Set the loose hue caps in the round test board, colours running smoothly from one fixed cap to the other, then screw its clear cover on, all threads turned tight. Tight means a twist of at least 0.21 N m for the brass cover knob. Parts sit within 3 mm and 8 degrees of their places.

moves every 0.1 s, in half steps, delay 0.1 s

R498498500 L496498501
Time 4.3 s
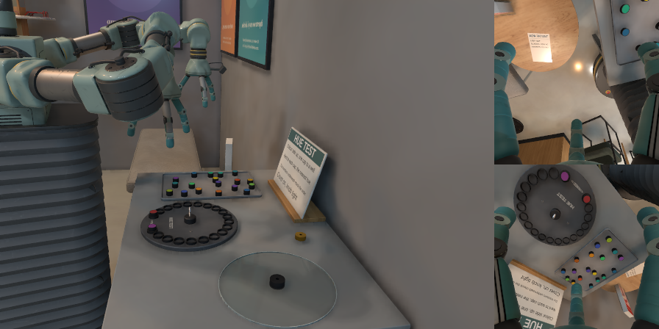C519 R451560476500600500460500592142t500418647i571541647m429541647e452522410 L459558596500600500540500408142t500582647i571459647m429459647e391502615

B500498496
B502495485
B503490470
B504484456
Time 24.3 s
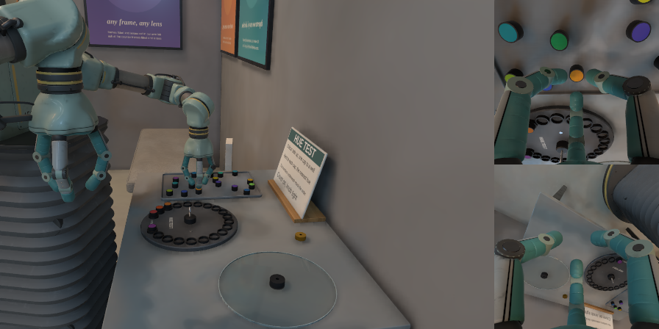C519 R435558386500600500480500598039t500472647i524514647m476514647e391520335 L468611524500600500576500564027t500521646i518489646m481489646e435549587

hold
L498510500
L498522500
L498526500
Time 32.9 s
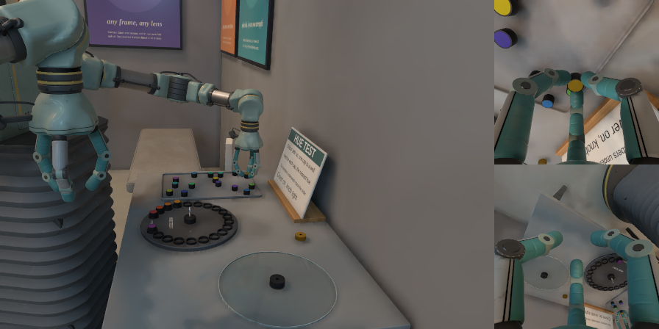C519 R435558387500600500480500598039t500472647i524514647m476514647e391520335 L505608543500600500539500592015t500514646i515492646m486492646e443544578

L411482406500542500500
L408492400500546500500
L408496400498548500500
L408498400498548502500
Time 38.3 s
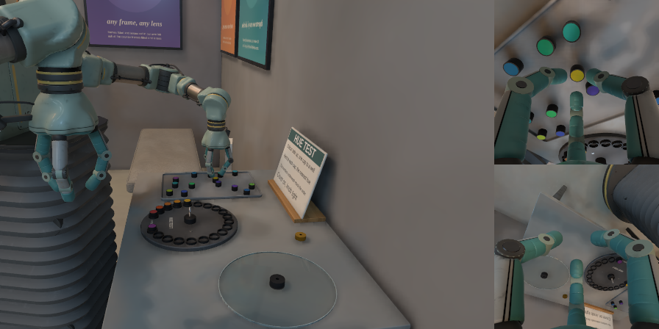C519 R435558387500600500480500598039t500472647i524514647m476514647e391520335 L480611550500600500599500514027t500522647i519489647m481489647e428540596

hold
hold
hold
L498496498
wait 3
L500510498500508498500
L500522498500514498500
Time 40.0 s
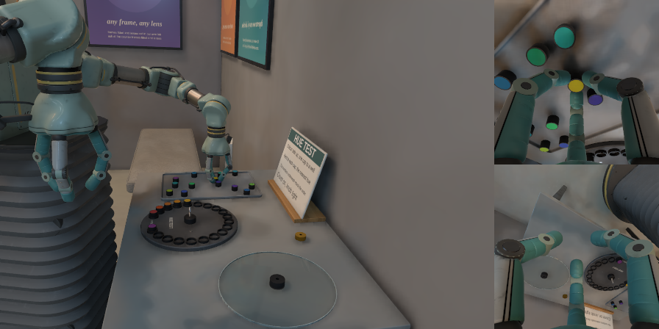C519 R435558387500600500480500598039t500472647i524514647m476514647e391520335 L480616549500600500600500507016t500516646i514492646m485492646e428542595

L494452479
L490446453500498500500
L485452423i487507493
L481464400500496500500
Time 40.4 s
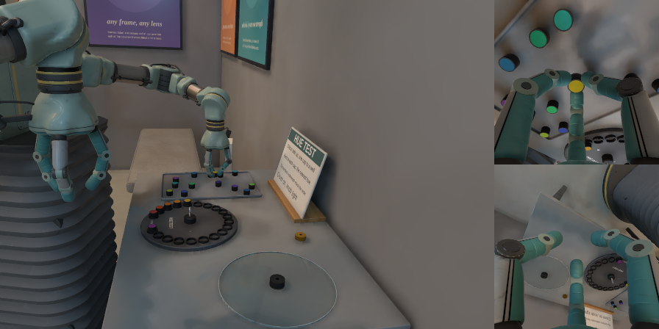C519 R435558387500600500480500598039t500472647i524514647m476514647e391520335 L479608543500600500600500508015t500515646i514492646m486492646e431539594

L478478386500496500500
L477488380500496500500
L477494378498494500500
L477498378
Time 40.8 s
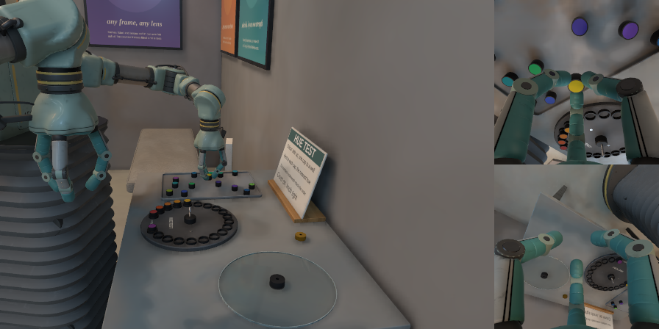C519 R435558386500600500480500598039t500472647i524514647m476514647e391520335 L475606523500600500599500511015t500515646i514492646m486492646e439540583

L478500384498494500500
L480504394500496500500
L483510412500496500500
L486516431
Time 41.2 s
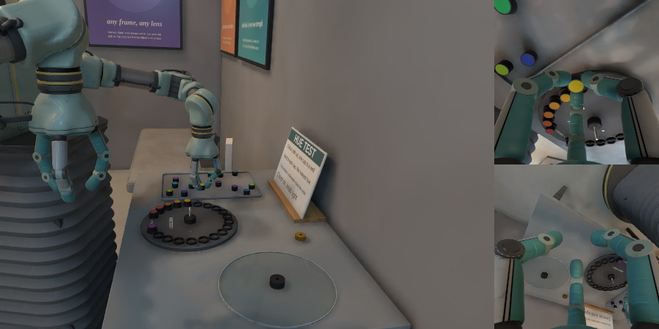C519 R435558386500600500480500598039t500472647i524514647m476514647e391520335 L472607504500600500599500514015t500515646i514492646m486492646e447544570

L490518455
L494518475m513506493
hold
L498504498
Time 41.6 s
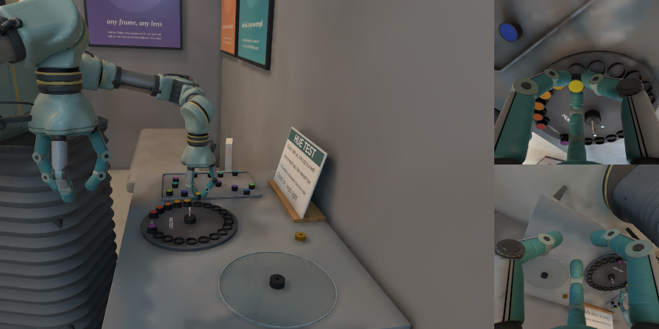C519 R435558386500600500480500598039t500472647i524514647m476514647e391520335 L471610498500600500599500514015t500515646i514492646m486492646e449546565

hold
hold
L498498502
hold
L499498504
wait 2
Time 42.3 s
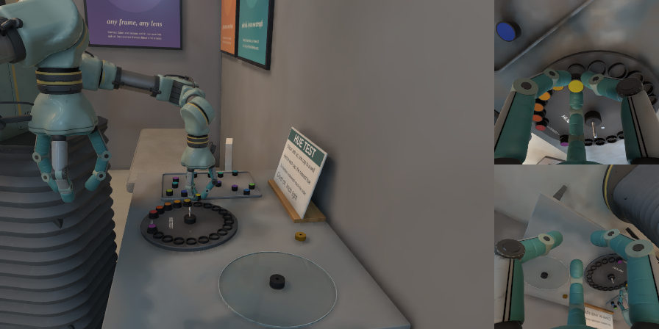C519 R435558386500600500480500598039t500472647i524514647m476514647e391520335 L471610498500600500599500514015t500515646i514492646m486492646e449547565

L498498502
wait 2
L498508502
L500516502
L500522502
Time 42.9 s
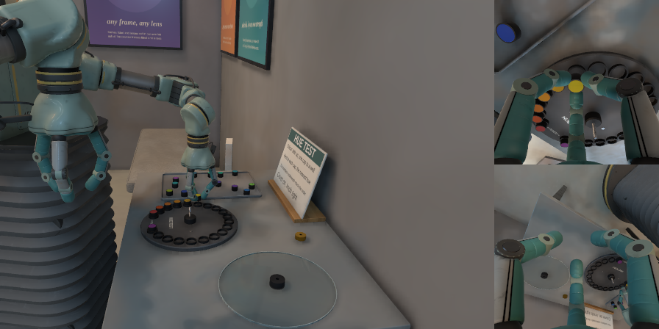C519 R435558386500600500480500598039t500472647i524514647m476514647e391520335 L471611498500600500599500514015t500515646i514492646m486492646e449547565

L498518502
hold
hold
hold
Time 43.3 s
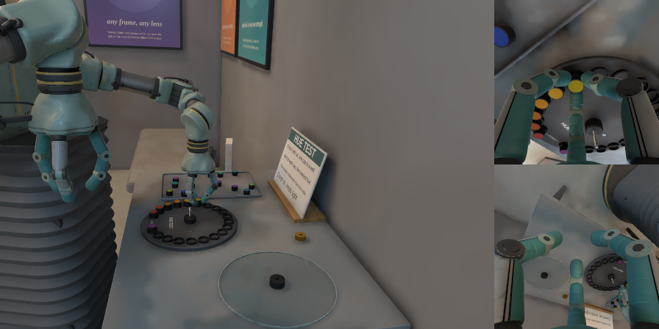C519 R435558386500600500480500598039t500472647i524514647m476514647e391520335 L471614499500600500599500514015t500515646i514492646m486492646e449549565

L498500500t500493497i490505495m510505495
Lt500498499i497502499m503502499
Lt500501500i501500500m499500500
Lt500502500i502499500m498499500
L498486502t500504500i503499499m497499499
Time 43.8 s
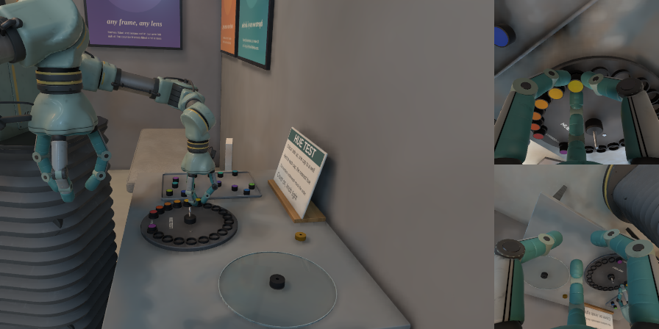C519 R435558386500600500480500598039t500472647i524514647m476514647e391520335 L471614499500600500599500514018t500515646i515491647m485491646e449549565

L495472505t500504500i502499499m498499499
L477460520500498500500i502499500m498499500
L454462536t500503501m499499501
L431472557500496500500
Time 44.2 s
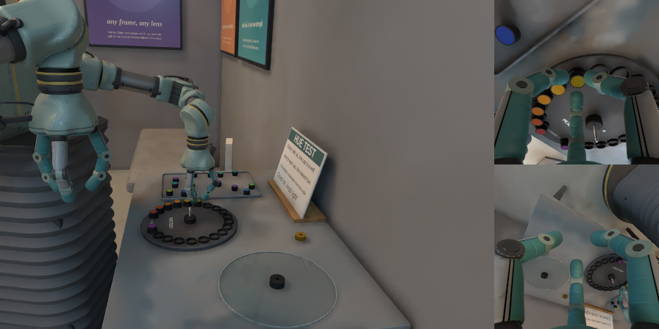C519 R435558386500600500480500598039t500472647i524514647m476514647e391520335 L469610500500600500599500514024t500519646i518490646m482490646e448546569

L419484569500494500500t500502501i501499501m499499501
L413494572
L417500569500494500500t500501500
L429508557500494500500
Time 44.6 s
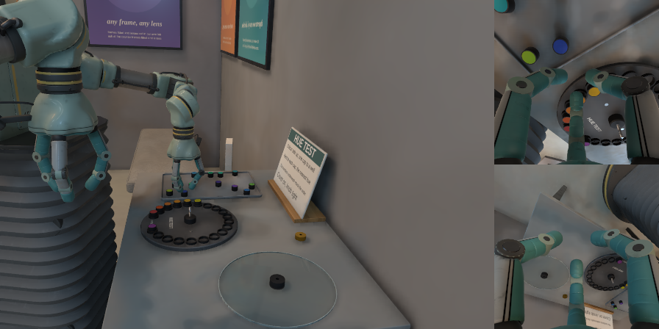C519 R435558386500600500480500598039t500472647i524514647m476514647e391520335 L456607511501600500599500517027t500521647i519489647m481489647e440546581

L443514546500494502500
L461518531500496502500
L477516518500496502500
L489510508
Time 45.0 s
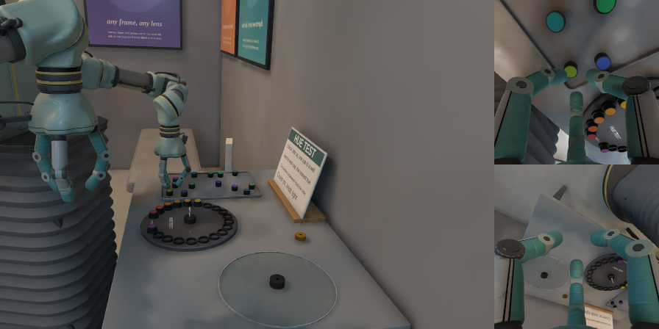C519 R435558386500600500480500598039t500472647i524514647m476514647e391520335 L447610519500600500598500520027t500522647i519489647m481489647e434547588

L494504503
hold
hold
L498510500
